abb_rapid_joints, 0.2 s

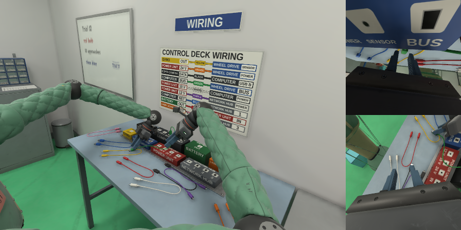R joints 85 33 -75 95 127 -90 109, 721 -1 186, -49 46 -74, 69 73 0, 35. L joints 101 46 -114 96 119 -104 37, 701 303 32, -61 11 -78, -18 -98 0, 26. Torso joints 529. Base. Camera 268 -576 587, 60 73 -34, 78 -62 4
T_ROB_R: MoveAbsJ [84.7,33.1,-75.1,95.2,126.5,-89.6,108.8], vmax, fine, tool0;
T_ROB_R: g_MoveTo 35.2;
T_ROB_L: MoveAbsJ [101.2,46.0,-113.9,96.0,118.7,-104.3,36.6], vmax, fine, tool0;
T_ROB_L: g_MoveTo 25.9;
Set_torso [529.0];
Set_base [0.0,0.0,0.0];

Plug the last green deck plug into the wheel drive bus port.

T_ROB_R: MoveAbsJ [84.8,33.1,-75.0,95.2,126.6,-89.7,108.9], vmax, fine, tool0;
T_ROB_L: MoveAbsJ [100.7,45.9,-114.1,96.1,118.1,-103.5,36.5], vmax, fine, tool0;
Set_torso [527.1];
Set_base [0.0,-0.1,0.0];
